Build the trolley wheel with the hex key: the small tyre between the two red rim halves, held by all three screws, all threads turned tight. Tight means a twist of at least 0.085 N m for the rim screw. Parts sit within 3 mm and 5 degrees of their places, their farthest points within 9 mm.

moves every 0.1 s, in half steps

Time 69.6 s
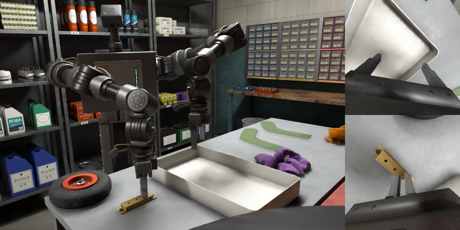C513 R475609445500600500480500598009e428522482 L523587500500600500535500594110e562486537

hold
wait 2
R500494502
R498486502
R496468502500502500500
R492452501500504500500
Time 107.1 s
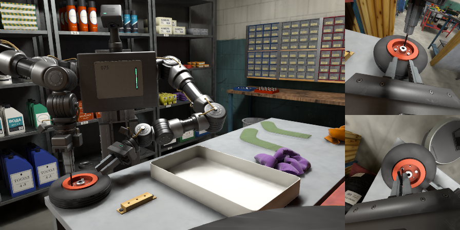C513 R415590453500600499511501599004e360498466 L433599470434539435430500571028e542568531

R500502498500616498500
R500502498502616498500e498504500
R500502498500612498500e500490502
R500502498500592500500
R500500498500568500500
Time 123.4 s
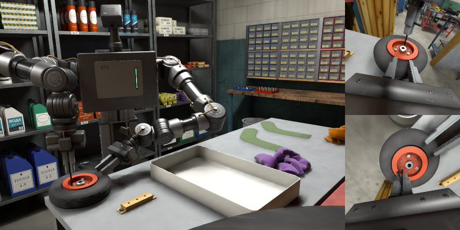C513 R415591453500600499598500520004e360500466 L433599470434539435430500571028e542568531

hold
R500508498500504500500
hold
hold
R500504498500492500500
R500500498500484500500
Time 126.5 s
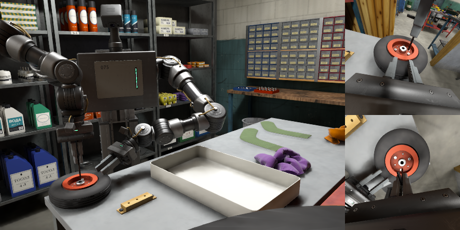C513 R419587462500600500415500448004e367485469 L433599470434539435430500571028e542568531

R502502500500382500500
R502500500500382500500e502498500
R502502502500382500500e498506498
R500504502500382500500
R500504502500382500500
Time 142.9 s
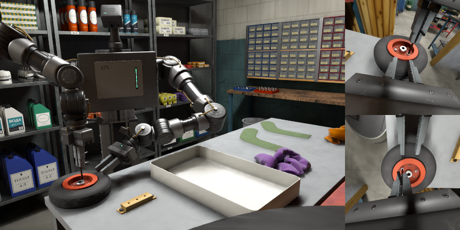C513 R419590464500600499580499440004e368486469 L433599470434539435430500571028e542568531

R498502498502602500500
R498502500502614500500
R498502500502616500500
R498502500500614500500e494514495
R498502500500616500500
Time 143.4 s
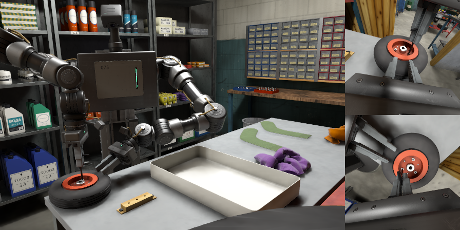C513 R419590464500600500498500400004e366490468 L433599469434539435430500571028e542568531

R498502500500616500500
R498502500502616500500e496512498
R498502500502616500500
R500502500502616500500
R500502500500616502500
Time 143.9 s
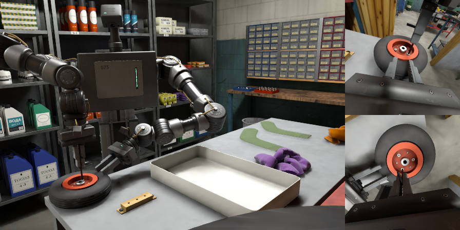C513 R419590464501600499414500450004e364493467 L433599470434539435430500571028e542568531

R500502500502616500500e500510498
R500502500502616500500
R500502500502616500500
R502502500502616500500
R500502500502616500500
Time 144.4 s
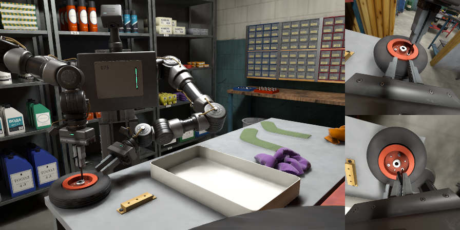C513 R420590464500600499412501547004e364497466 L433599469434539435430500571028e542568531

R500502500502616500500e500512498
R500502500502614500500e502500500
R502502500500616500500e506490501
R500502498500616500500
R500502498502616500500e500506498
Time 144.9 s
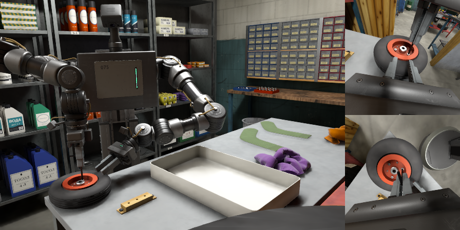C513 R420590464500600499493501600004e364497466 L433599470434539435430500571028e542568531

R500502498502618498500
R500502498502616498500e502492502
R500502498500612500500
R500502498500594500500e502492502
R500500498500570500500
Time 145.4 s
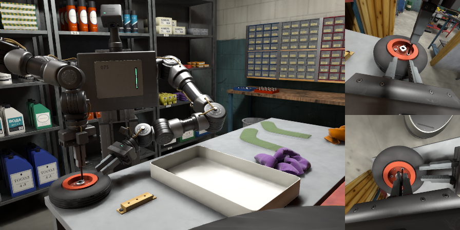C513 R420591464500600499578501562004e364497466 L433599470434539435430500571028e542568531

R500496498502538498500
R500492498
R500492500500502500500
R500496500
hold
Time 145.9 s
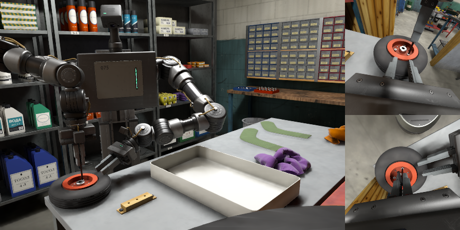C513 R420589464500600500588500548004e364496466 L433599470434539435430500571028e542568531

hold
hold
R500500498500476500500
R500500498500450500500
R500500498500422500500
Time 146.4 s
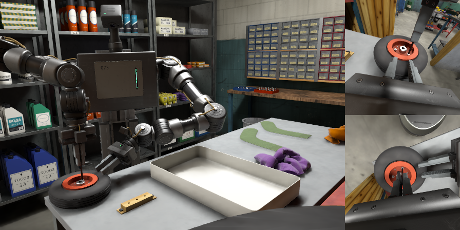C513 R420589464500600500578500562004e364496466 L433599470434539435430500571028e542568531

R500500500500400500500e504486502
R500500500500388500500
R500500500500384500500
R500500500500384502500e508488503
R500500500500384500500
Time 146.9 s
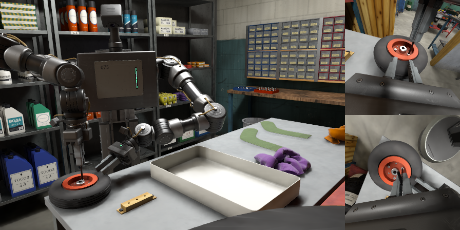C513 R420589464500600500495500600004e365493467 L433599470434539435430500571028e542568531

R500500500500386500500e508482505
R498502498500384500500
R500500498500384500500
R500502500500384500500e508484505
R500500500500384500500
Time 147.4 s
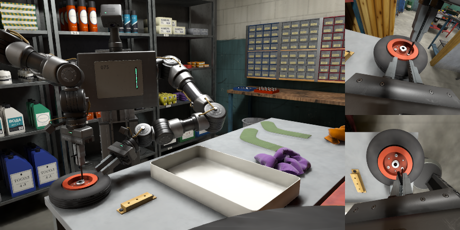C513 R420589464500600500412500548004e366489468 L433599470434539435430500571028e542568531

R498500498500386500500
R498500498500384500500
R498500498500384500500e510486505
R500500498500382500500
R500500498500384500500
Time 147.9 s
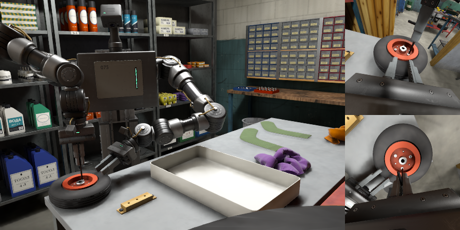C513 R419589464500600500413500451004e368486469 L433599470434539435430500571028e542568531

R500502498500384500500e496502500
R498502498500384500500
R498502496500386500500
R500500496500384500500e500500500
R502500498500384500500
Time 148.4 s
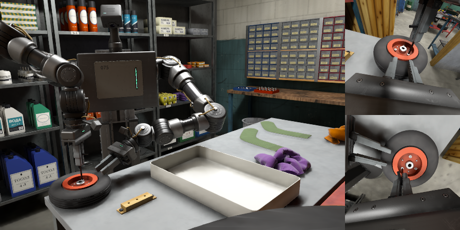C513 R419589464500600500495500400004e368486469 L433599470434539435430500571028e542568531

R500500498500384500500
R500500498500384500500
R500500498500386500500e494508497
R500502498500406500500
R500504498500432500500
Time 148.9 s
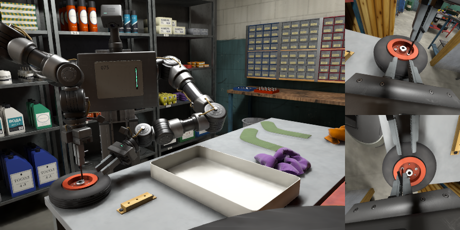C513 R419589464500600500579500439004e367486469 L433599470434539435430500571028e542568531

R500508498500462500500
R500512500
R500510500
hold
hold
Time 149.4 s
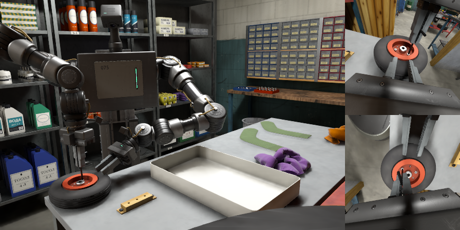C513 R419590464500600499588499453004e368487469 L433599470434539435430500571028e542568531

R500502498500522500500
R500502498500548500500
R500502498502580500500
R498502498502602500500
R498502500500614500500
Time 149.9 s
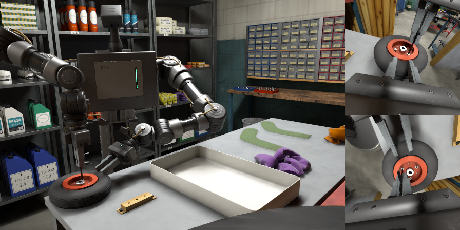C513 R419591464500600500555500417004e367489468 L433599470434539435430500571028e542568531

R498502500500616500500
R498502500500614500500
R500502500500616500500e496514496
R500502500500616500500
R498502500500616500500e496510498
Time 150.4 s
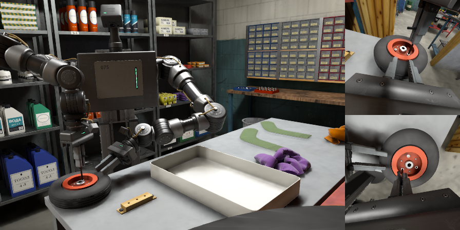C513 R419591464500600499459500409004e365493467 L433599469434539435430500571028e542568531

R498502500500618500500
R500502500502616500500
R500502500502616500500
R500502500502616500500e500510498
R500502500500616500500
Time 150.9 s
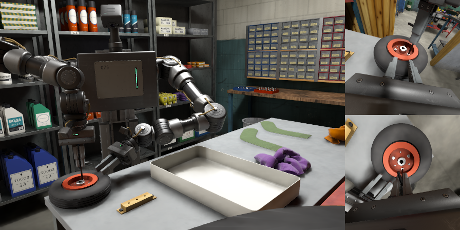C513 R419591464500600500401500488004e364497466 L433599469434539435430500571028e542568531

R500502500500616500500
R500502500502616500500e500508498
R500502498502616500500e506492501
R502502500502616500500e506492501
R502502500500616500500
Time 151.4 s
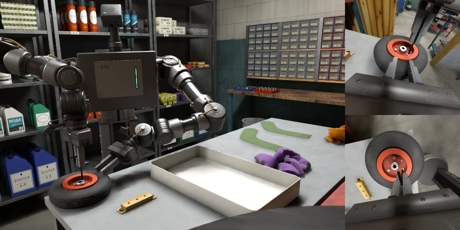C513 R420591464500600499438501578004e364497466 L433599470434539435430500571028e542568531

R500502498500616500500
R500502498502616498500e500502500
R500502498502616498500e502490502
R500502498500616498500
R500502498500616500500e500504500
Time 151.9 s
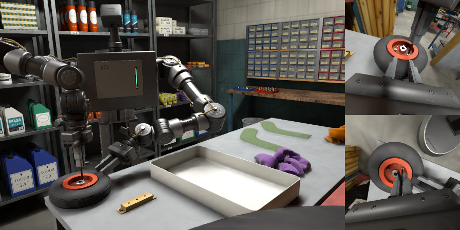C513 R420591464500600499534501594004e364498466 L433599470434539435430500571028e542568531

R500502498502610500500
R500502498502594500500
R500500498500570498500
R500496498500538498500
R500492498
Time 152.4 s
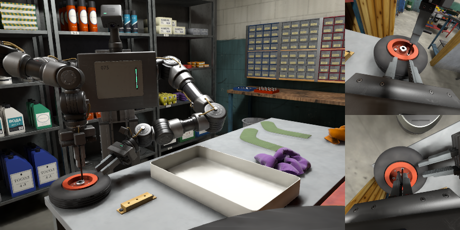C513 R420590464500600500587500549004e363500465 L433599469434539435430500571028e542568531

hold
hold
R500500500
hold
hold
R500500498500478500500
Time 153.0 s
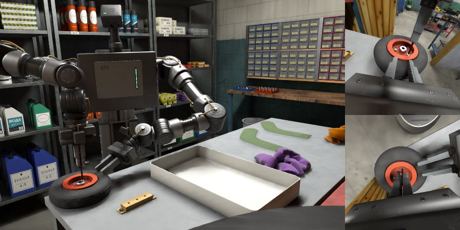C513 R420589464500600500587500549004e363499465 L433599470434539435430500571028e542568531

R500498498500452500500e504488502
R500500500500420500500
R500500500500400500500
R500500500500388502500e508484503
R500500498500384502500
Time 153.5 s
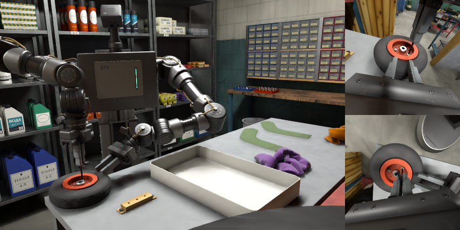C513 R420589464500600500525500597004e364496466 L433599469434539435430500571028e542568531

R502500500500384500500
R500502500500386500500e502486502
R498500500500384500500
R498500498500384500500
R500502500500384500500e506486505
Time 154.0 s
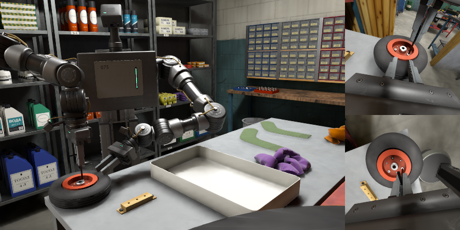C513 R420589464500600500431500573004e365493467 L433599470434539435430500571028e542568531

R500502498500384500500
R500500500500384500500
R498500498500386500500
R498500498500384500500e506482505
R498500498500384500500
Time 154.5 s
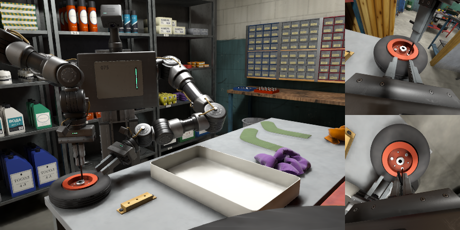C513 R419589464500600500402500480004e366490468 L433599469434539435430500571028e542568531

R500500498500382500500
R500502498500384500500
R500500498500384500500e510482505
R500500498500384500500
R500500498500384500500e502494502
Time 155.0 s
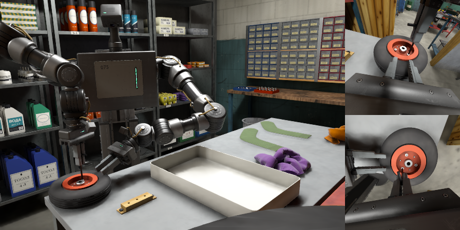C513 R419589464500600500466500406004e368486469 L433599469434539435430500571028e542568531

R500502498500386500500e494510497
R498502498500384500500
R498502496500382500500
R500500498500384500500
R502500498500390500500e500502500
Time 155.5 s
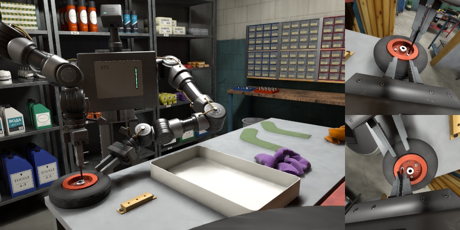C513 R419589464500600500561500421004e368486469 L433599470434539435430500571028e542568531

R500500498500408500500
R500504498500430500500
R500508498500462500500
R500512500
R500510498500498500500
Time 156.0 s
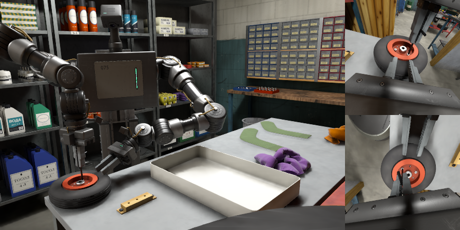C513 R419591464500600499588499453004e368487469 L433599470434539435430500571028e542568531

hold
hold
R500502498500522500500
R500502498500548500500
R500504498500578500500
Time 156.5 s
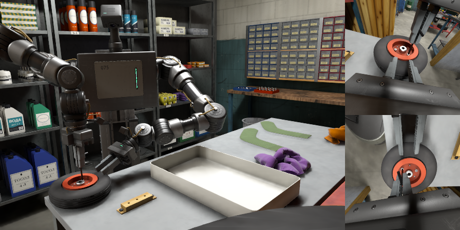C513 R420591464500600499576500435004e368487468 L433599470434539435430500571028e542568531

R498504500500598500500
R498504500500608500500
R498504500500610498500e492510497
R498504500502612498500
R500504500502614500500
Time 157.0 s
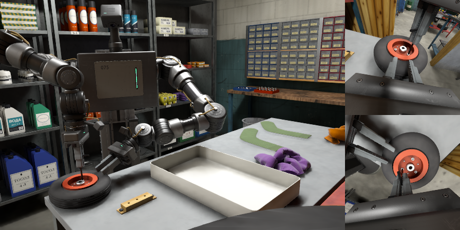C513 R419591464501600499492500400004e366491467 L433599470434539435430500571028e542568531

R500504500502614500500
R500504500500612500500
R500504500500612500500
R500506500500612500500e496514496
R500506500502610500500
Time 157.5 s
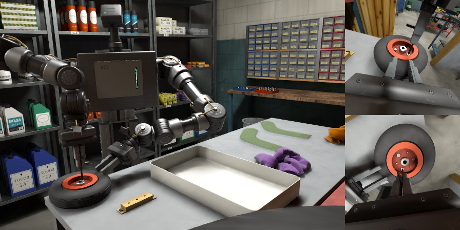C513 R419591464500600499413500451004e365495466 L433599470434539435430500571028e542568531

R500506500502612498500
R500506500502612500500e496514498
R500506500500612500500
R500506500500612500500
R500506500502614500500
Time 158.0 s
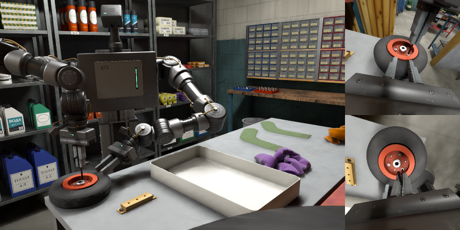C513 R420591464500600499411500545004e364498466 L433599470434539435430500571028e542568531

R500506500502612498500e502500500
R500508500502612498500e506486503
R500508500500612500500
R500508498502614500500
R500508498502612500500
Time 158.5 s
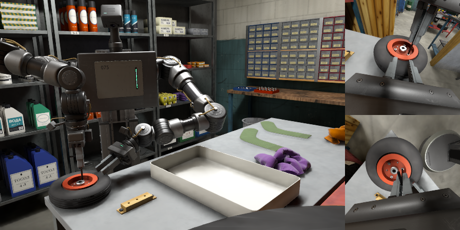C513 R420591464500600499488501599004e364498466 L433599470434539435430500571028e542568531

R500508498502610498500e502498500
R500508498500598498500e504488502
R500508498500586500500
R500508498502568500500
R500508498502554500500
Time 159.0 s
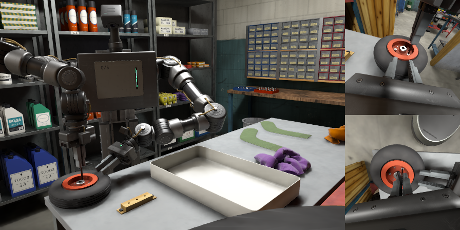C513 R420591464500600500557500582004e364498466 L433599470434539435430500571028e542568531

R500508498500538500500
R500508498500526500500
hold
hold
hold
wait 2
